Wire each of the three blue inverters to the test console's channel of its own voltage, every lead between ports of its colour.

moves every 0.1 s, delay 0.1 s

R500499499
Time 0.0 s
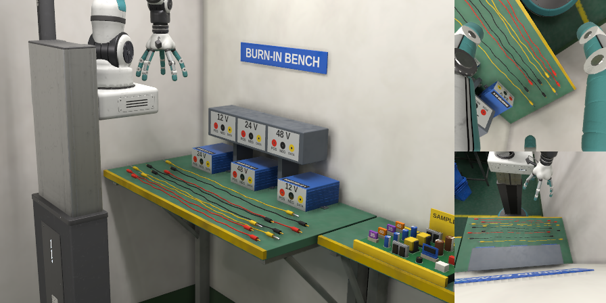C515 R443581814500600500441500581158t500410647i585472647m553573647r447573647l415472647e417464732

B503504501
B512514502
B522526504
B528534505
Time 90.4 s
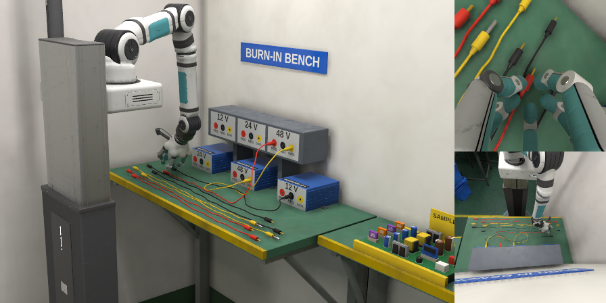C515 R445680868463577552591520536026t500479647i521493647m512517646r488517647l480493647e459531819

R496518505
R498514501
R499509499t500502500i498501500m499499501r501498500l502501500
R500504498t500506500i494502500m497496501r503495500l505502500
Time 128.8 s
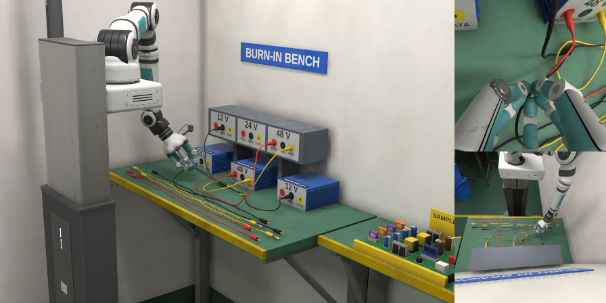C515 R468677849563577489460520410009t500488647i512496647m507510647r493510648l488495648e427530830

R474499519500506500500r501496497l505504497
R473502519500505500500
R473504518500503500500r501495497
R473507515l505504497
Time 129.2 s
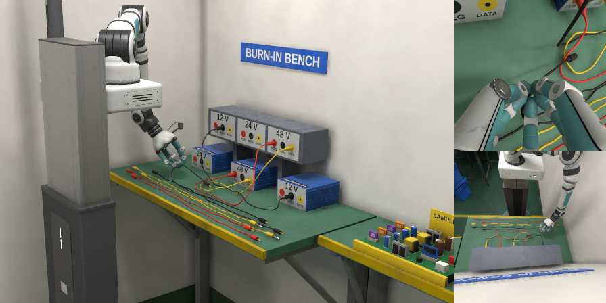C515 R457677857563576484454520414009t500488647i512496647m507510648r494510647l489496647e418533831

R472509513500498500500
R472511510500495500500
R476511506501494501500r501494497
R481509502501493501500t500500499i500500499m500500499r500495497l504504496
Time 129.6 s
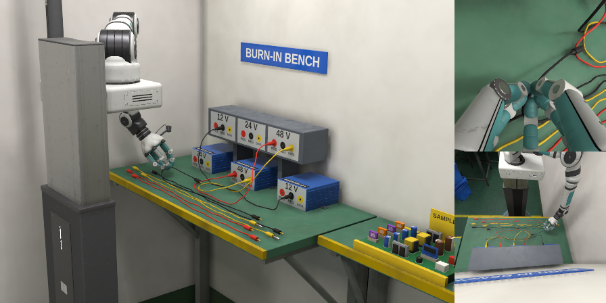C515 R444682863563576486457520412009t500488647i512496647m507510648r494510647l489496647e409539833

R490504500t500496499i504499499m502503499r497498497l500503496
R497500499t500493499i507498499m504506499r494502497l495501496
R500497499500500500500t500492500i508497500m504506500r493504499l493501498
R500496499r493505500l492500499
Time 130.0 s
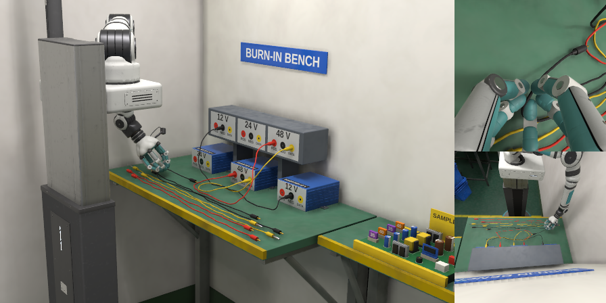C515 R441684864563577490462520410016t500483646i516495646m510513646r491511644l486496644e405541832

R500493499m502503500r494505501l494500500
R500490498r496504501l496499500
R502485497r500502502l499498502
R505481496r502501501l501498502
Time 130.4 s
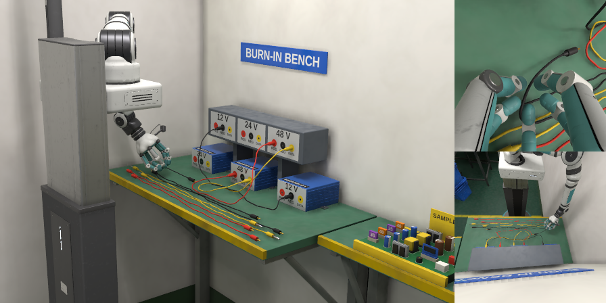C515 R441680864563577490462520410027t500479647i520493647m512517646r485517645l479496644e405538832

R514479493r503500501l502498502
R524479489
R529484487
R529490486
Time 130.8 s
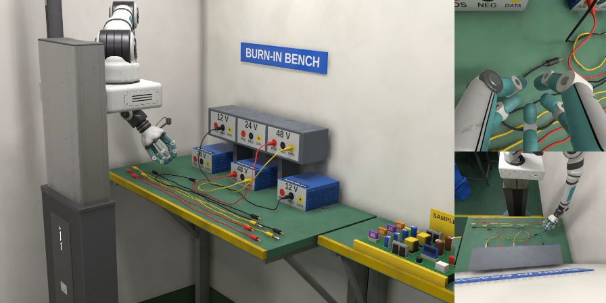C515 R448672861563577490462520410026t500479647i520493647m512517646r487517646l480493646e409529831

R523494488
R516497492
R508498495
hold
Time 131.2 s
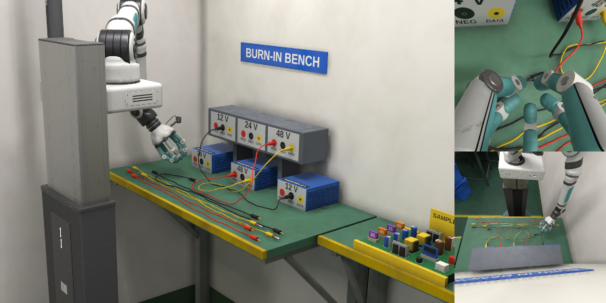C515 R458670856563577490462520410026t500479647i520493647m512517646r488517646l480493646e417525830

hold
hold
R501499497500503500500
R502500495500507500500
R503501493500511500500
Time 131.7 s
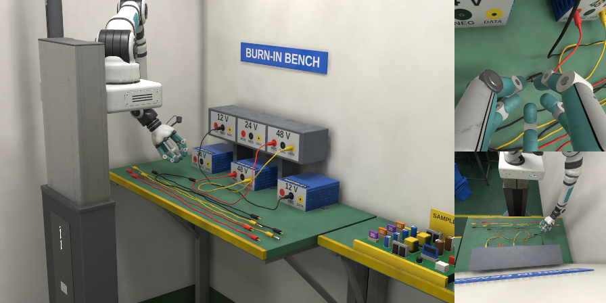C515 R458670856563577489460520410026t500479647i520493647m512517646r488517646l480493646e417525830

R504502492500514500500
R506503492500516500500
R508505492500517500500
R510508493500517500500
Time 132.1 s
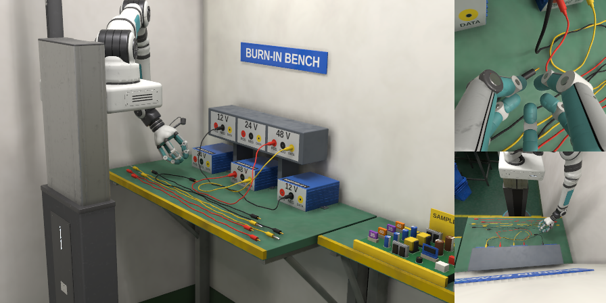C515 R460671853560577476443520420026t500479647i520493647m512517646r488517646l480493646e420528830

R511511494500517500500
R512514495500517500500
R512517496500517500500
R512521497500515500500
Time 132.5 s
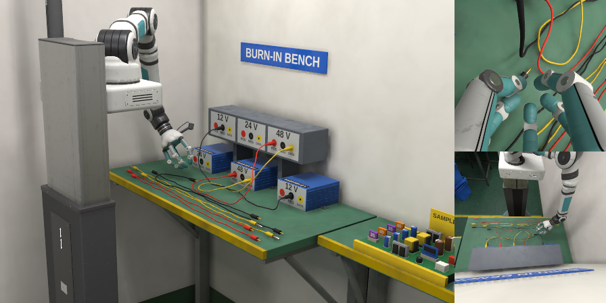C515 R464676850551577461424520438026t500479647i520493647m512517646r488517646l480493646e426536831

R511523497500512500500
R507521498501507500500
R503515499501503500500t500502500i498501500m499499500r501499500l501501500
R500508500t500505500i495502500m497496500r503496500l505502500
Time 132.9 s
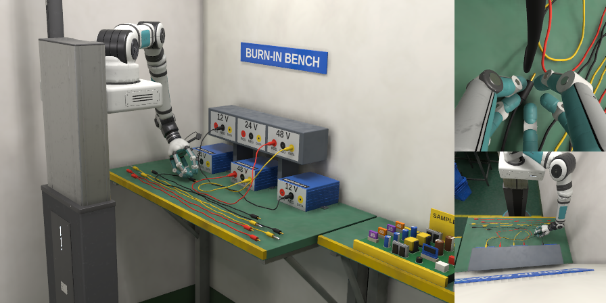C515 R469686849543577452414519453026t500479647i520493647m512517646r488517646l480493646e432548832

R499503500t500505500m495493500r505493500
R499502499500500500500t500505500i495502500m497496500r501496501l503502501
R499502499t500505500i495502500m497496500r498500500l498501500
R499501499t500502499i498500499m499499499r499498499l500502500
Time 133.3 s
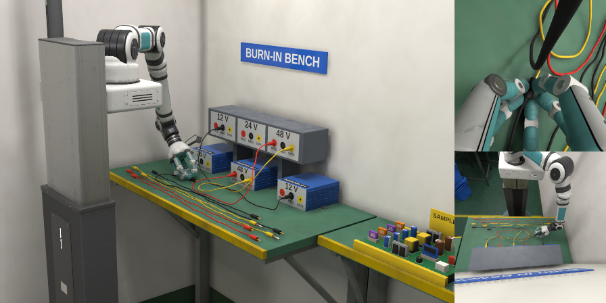C515 R468689850543577452413520454015t500485647i516495647m509512647r493513647l486494646e432551832

Rt500503498i495501497m497496497r502494498l503503498
R499498499t500503497i494502496m496494496r503492497l506504497
R499494499
R499488499t500500499i499500499m499499499r500496498l502503499
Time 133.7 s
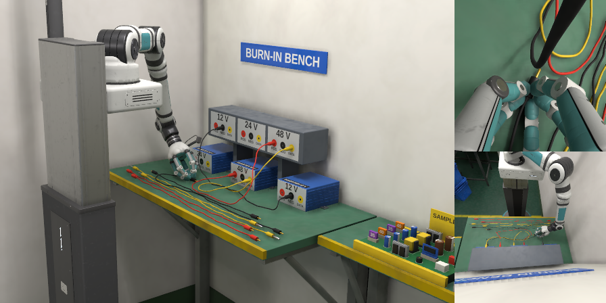C515 R468689850543577452413519454009t500488645i511496645m507509645r494512646l487494645e432551832

R500484499t500503499i496502498m497496498r502493497l505504498
R500483499t500503499l505504497
R500483498r503495497
R500489499
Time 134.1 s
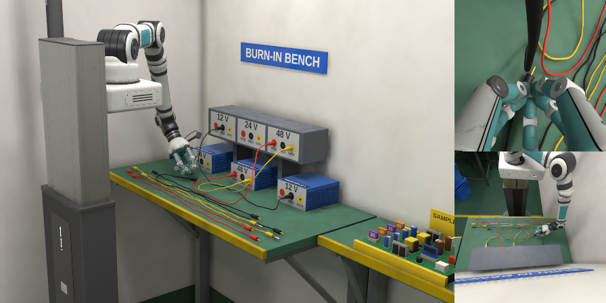C515 R468683850543577452413520454006t500489645i511496645m506508645r493508645l489496645e432545832

R500496499t500498502i502500502m501502502r499501502l498500502
Rt500500502i500500502m500501502r500501502l501501502
Rt500501500i498501499m498498499r502498499l502501499
Rt500501500i499501500m499499500r501499500l501501500
R500503499t500501500i499501500l501501500
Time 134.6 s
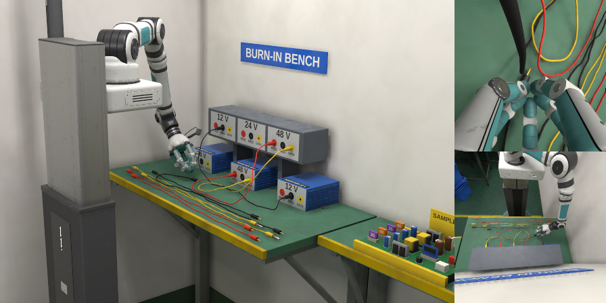C515 R468681850543577452413519454008t500488647i512496647m507510647r493510647l488496647e432543831

R500508499
R499511498l502501500
R499512498
R500511499
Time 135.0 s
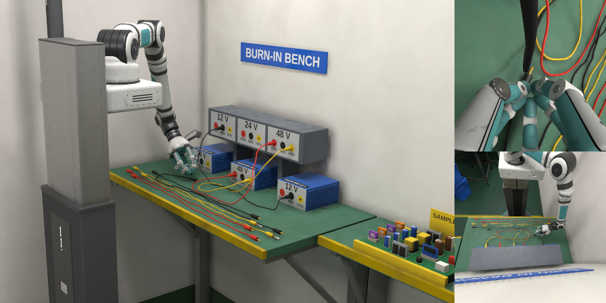C515 R468684850543577452413519454009t500488647i512496647m507510647r493510647l488496647e432546832

R500508499t500499499i500500499m500500499r500501499l500500499
Rt500496499i504499499m502503499r498503499l496499499
Rt500492499i507498499m504506499r495506499l489497500
Rt500492500i507497500m505506500r495506500l487496501
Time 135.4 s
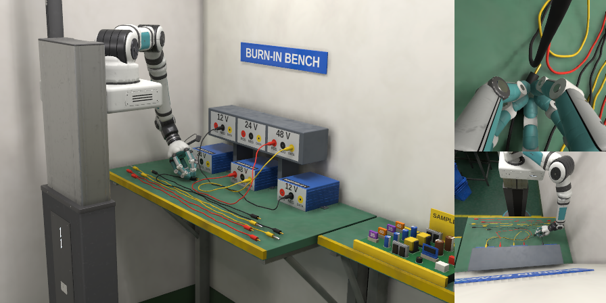C515 R468688850543577452413520454011t500487646i513496647m508511647r492511647l490496645e432550832

Rl486496502
Rl488496503
Rl489497503
Ri501500500m500501500l497499502
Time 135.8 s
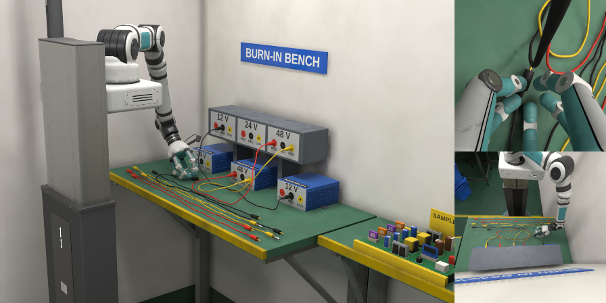C515 R468688850543577452413519454026t500479646i519493647m512516647r488517647l478493645e432550832

R500498499
R500496499l498500503
R500495499l499500502
R500496499l501501501
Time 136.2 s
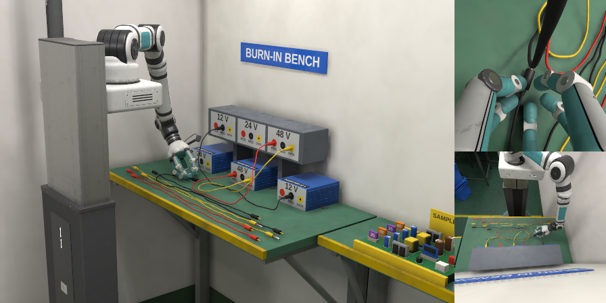C515 R468687850543577452413519454026t500479646i520493647m512517647r488517647l477492647e432549832

Rl503501499
Rl503501499
hold
R500498499
R500494499l501500500
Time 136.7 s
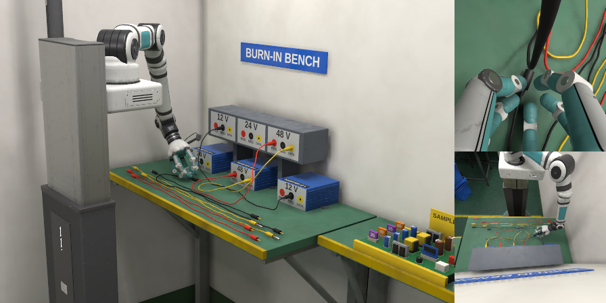C515 R468686850543577452413519454026t500479646i520493647m512517647r488517647l479493647e432549832

R499490500
R496487505
R491486512
R487483518
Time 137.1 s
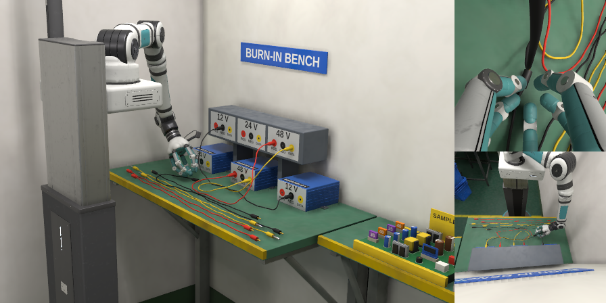C515 R467683851543577452413520454026t500479646i520493647m512517647r488517647l479493647e431546832

R486481520
R487483518
R491488512
R495493506
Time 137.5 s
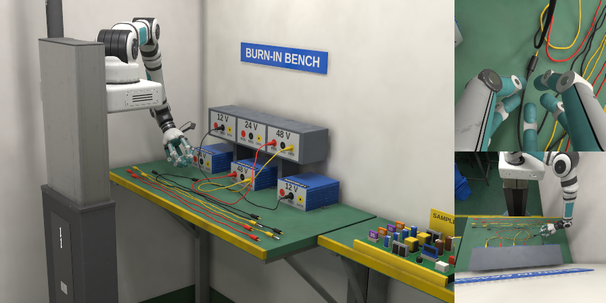C515 R462676860543577452413520454026t500479646i520493647m512517647r488517647l480493647e427543832

hold
hold
hold
R504495489
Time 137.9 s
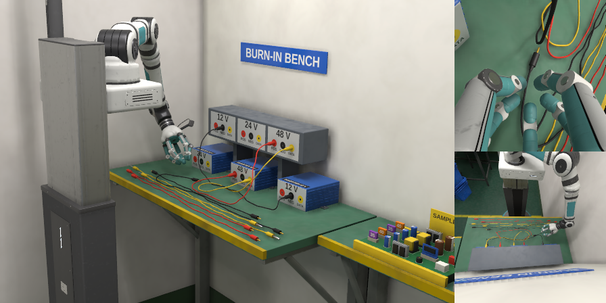C515 R460674862543577452413519454026t500479646i520493647m512517647r488517647l480493647e426543832

R508490479500501499500
R510487469
R512488460500501500500
R514489454
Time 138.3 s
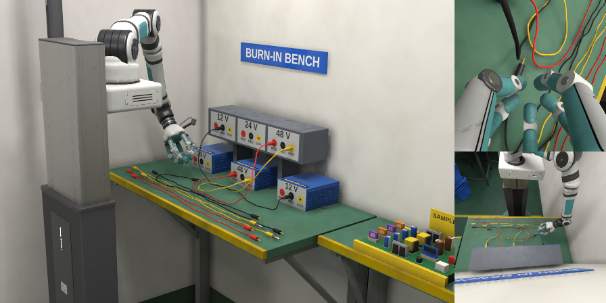C515 R464671852543576452413520455026t500479646i520493647m512517647r488517647l480493647e428536831

R514490451500501500500
R515492450500502500500
R517494451
R518496451500501500500
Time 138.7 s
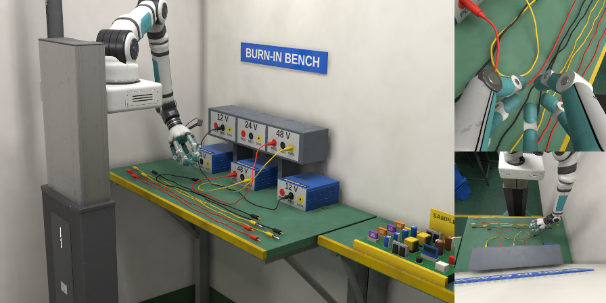C515 R471667830542577451412520456026t500479646i520493647m512517647r488517647l480493647e435524827

R519497451500502500500
R521498452
R522499453
R523501454500501499500
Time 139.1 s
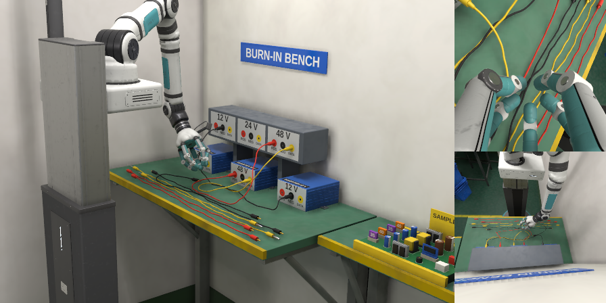C515 R480666809541577451411520458026t500479646i520493647m512517647r488517647l480493647e445519821

R525502455500502499500
R527503456
R529504456500501500500
R530505458500501500500
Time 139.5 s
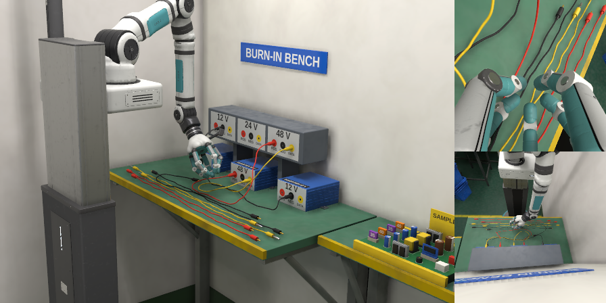C515 R491668790540577450411520460026t500479646i520493647m512517647r488517647l480493647e459518814

R531505459500501500500
R532506460
R534508463500501499500
R533508467
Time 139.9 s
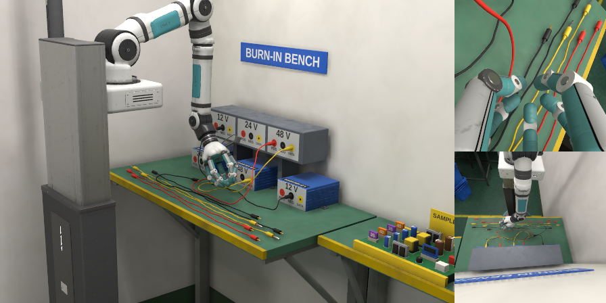C515 R506671772538577449410519461026t500479646i520493647m512517647r488517647l480493647e475520801

R530507471499501499500
R524505478
R517504485
R508502492
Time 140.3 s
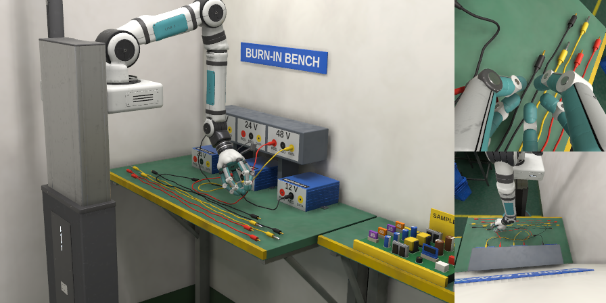C515 R518674761538576448409520463026t500479646i520493647m512517647r488517647l480493647e486524790

hold
hold
hold
hold
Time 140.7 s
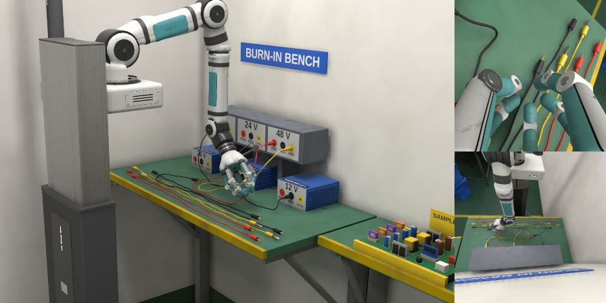C515 R519674760538576448410520462026t500479646i520493647m512517647r488517647l480493647e487525788

hold
R500499499501501500500
R499500500
R499500500500500500500
hold
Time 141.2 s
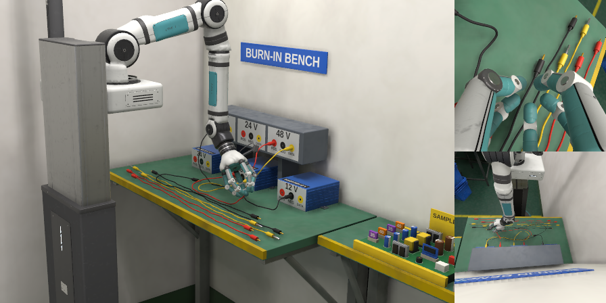C515 R519675760538577448409520463026t500479646i520493647m512517647r488517647l480493647e487525787

hold
R499499492500499500500
R500500484
R502503478500498500500
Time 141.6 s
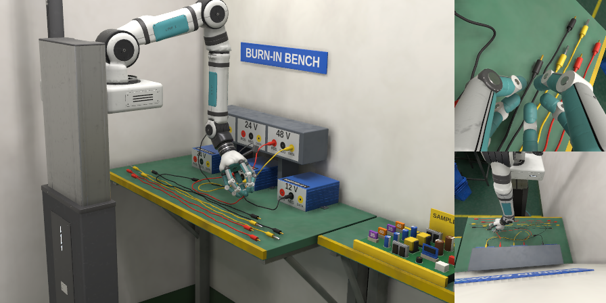C515 R519675758539576448410520462026t500479646i520493647m512517647r488517647l480493647e488525787

R505507475500497500500
R509513475500496500500
R512519478500496500500
R510522485
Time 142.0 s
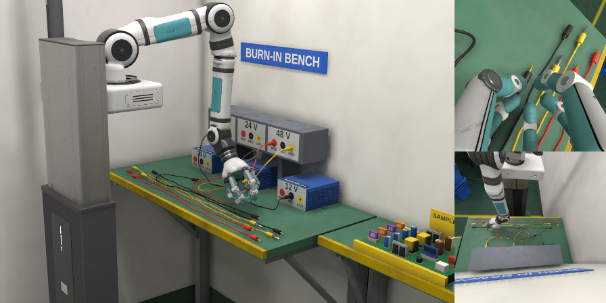C515 R522679748541576450411520458026t500479646i520493647m512517647r488517647l480493647e493528779

R506521492
R502516497500499500500
R500510499t500501500i499501500m499499500r501498500l502501500
R499505500t500504500i495502500m497496500r503496500l506502500
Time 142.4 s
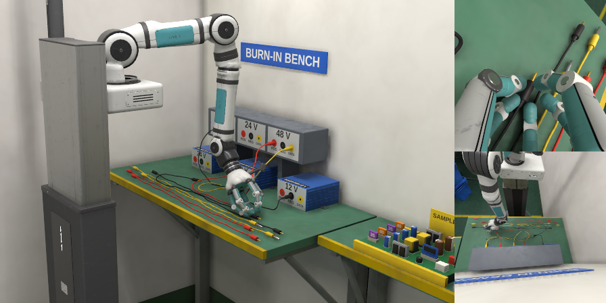C515 R525688745541576451412519456026t500479646i520493647m512517647r488517647l480493647e497537775

R499503500t500508500i492503500
R499503500t500504500i495501500m497496500r502496500l505502500
R500502500t500504500i495502500m497495500r499499500l499501500
R500502500t500504500i496501500m497496500l498501500
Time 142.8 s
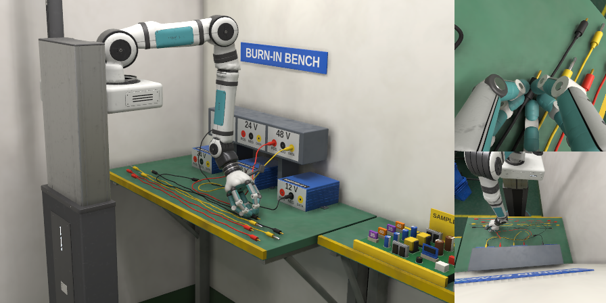C515 R524689745541577451412519456016t500485646i514495647m509513647r493514646l487494647e497539775

Rt500503499i495501498m498497498r500495498l504503498
R500498500t500505497i492503495m496494495r503491496l508505496
R501494500t500505497i492503495m496494495l509505496
R501489499t500504498m496495497
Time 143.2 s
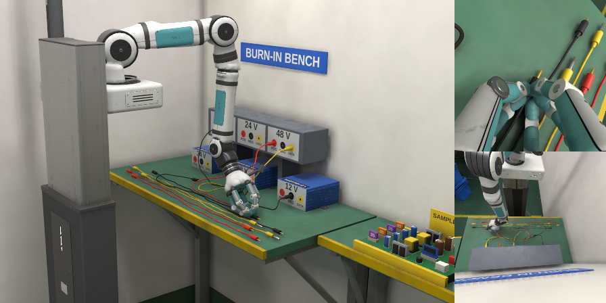C515 R524688746541577451412519456008t500488645i510497646m507509645r494512645l489495645e497539776

R499486499i494502497
R499484499
R499483500t500499501i501500501m501501501r497501501l498500501
R499489499i499500500m500500501r498499500l500501500
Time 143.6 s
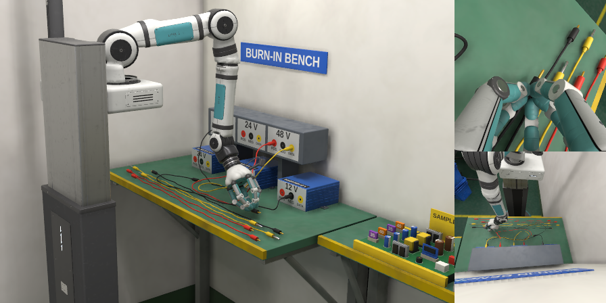C515 R525682745542577451412520456008t500489645i510497646m507509645r494512645l489495646e496534775

Rt500501499i497501498m498498498r500497498l503502498
Rm498497498r502496498
hold
R499499500t500502499
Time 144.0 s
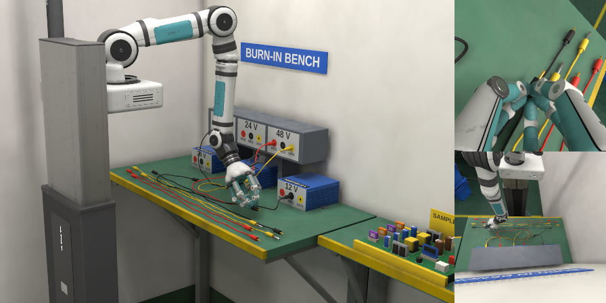C515 R525681745541577451412520456010t500488646i510497646m506509646r492512646l489495646e495531775

R494498508
R487497518500499500500
R481497529500497500500
R476496536500496500500
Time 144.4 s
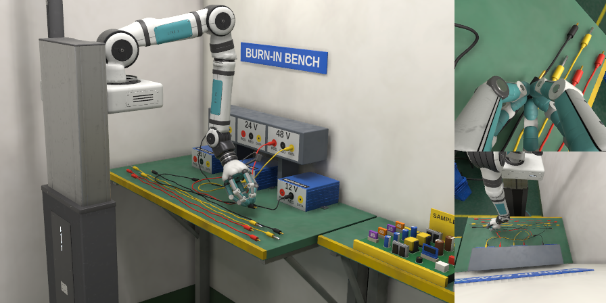C515 R521680751542577451413519455009t500488646i510497646m506509646r493512646l489495646e493530779

R473495541501496500500
R472495542501496500500
R472495542500496500500
R472495542500496500500
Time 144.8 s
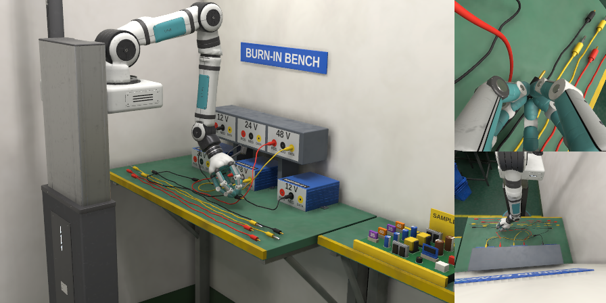C515 R509678770545577454416520450009t500488646i510497646m506509646r493512646l489495646e483529796

R472495543500495500500
R472495542500495500500
R473495542500495500500
R473494542500494501500
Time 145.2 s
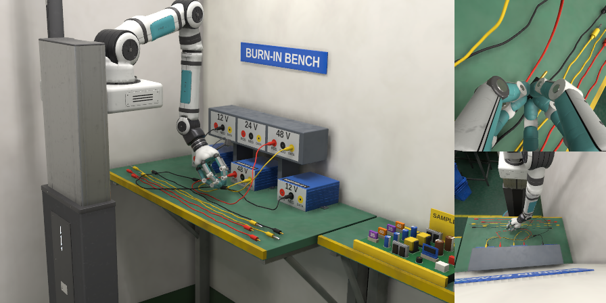C515 R497676789549576457420520444009t500488646i510497646m506509646r493512646l489495646e467527812

R472494542501494501500
R472494542501494500500
R472494541500492500500
R473493541500490501500
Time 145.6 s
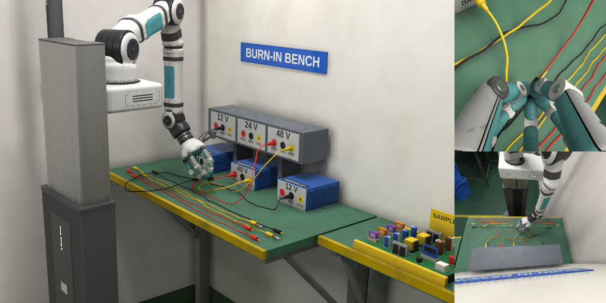C515 R485674809553576463426520436009t500488646i510497646m506509646r493512646l489495646e450525822

R476493537501488501500
R480493530501485500500
R491493513500483500500
R504494495500482501500
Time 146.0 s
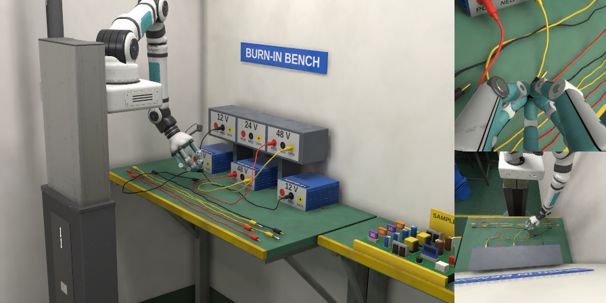C515 R475671824559576475441520422009t500488646i510497646m506509646r493512646l489495646e435523826

R517496478501482501500
R524498468501483501500
R528499463500484502500
R531499462500484502500
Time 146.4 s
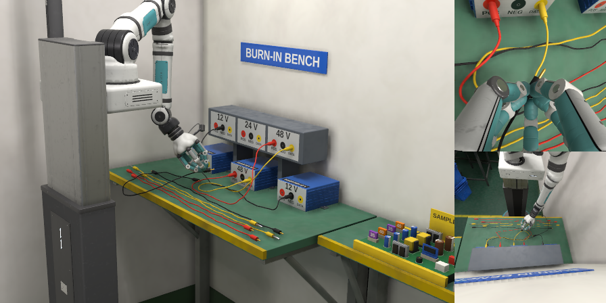C515 R483670815562578491463519409009t500488646i510497646m506509646r493512646l489495646e442520823

R533498463501484501500
R534497465501484501500
R534496467500484502500
R535494469500485502500
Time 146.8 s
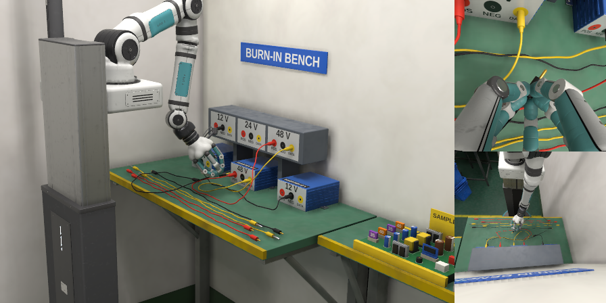C515 R498669800561579506485519403009t500488646i510497646m506509646r493512646l489495646e466519809

R537491471500485501500
R540486474500484501500
R541481477500483502500
R542474484500482502500
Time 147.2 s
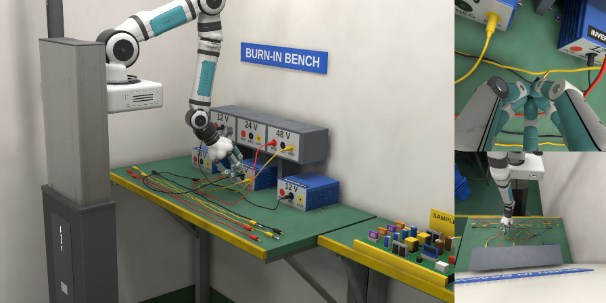C515 R515665788556581519508518402009t500488646i510497646m506509646r493512646l489495646e485514782

R540468491500483501500
R537464498500484500500
R534462503500485500500t500503498i495502497m497496497r503495497l506503497
R532465508499487501500t500504499i494502497m497495497r503494497
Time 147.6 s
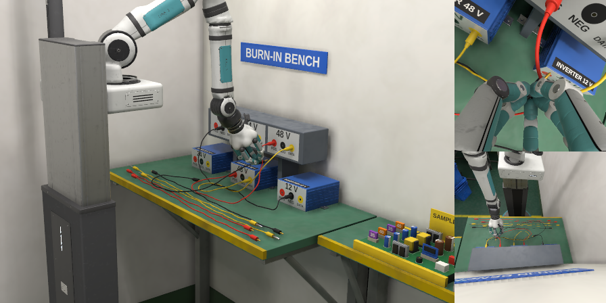C515 R532650785548582532532518407009t500488646i510497646m506509646r493512646l489495646e485501762

R528471511499489500500t500504499i494502497
R522482512500493500500t500503498
R515492510501496500500t500504498i494502497m497495497r504494497l506503497
R507497506
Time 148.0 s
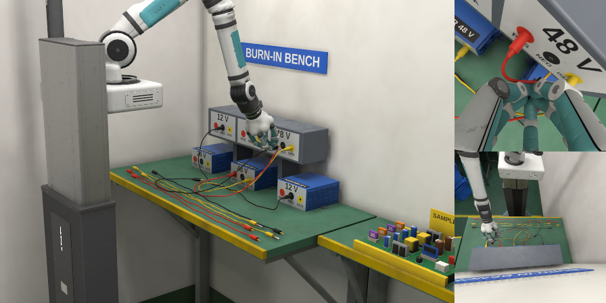C515 R544640790543582538544517412008t500489646i509497645m506509645r493511646l490496646e480494759

Rl506503496
hold
hold
R499499500499498501500
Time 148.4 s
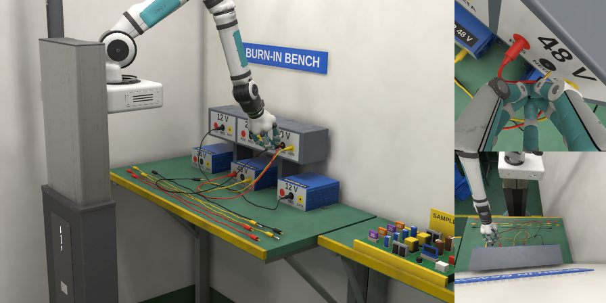C515 R545640791542582539545518413008t500489646i509497646m506509645r493511646l490496646e481494759

R499500500497495503500
R500500500496493504500
R499500500496493504500
R499499500496494503500
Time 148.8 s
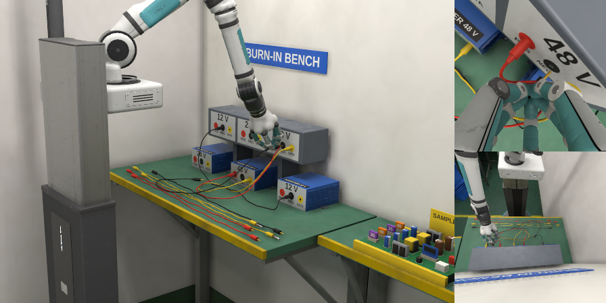C515 R545640791536585538551516416008t500489646i509497646m506509645r493511646l490496646e480494759

R499499499497496502500
R499499499499498501500
R499499500500499501500
Rm497494497
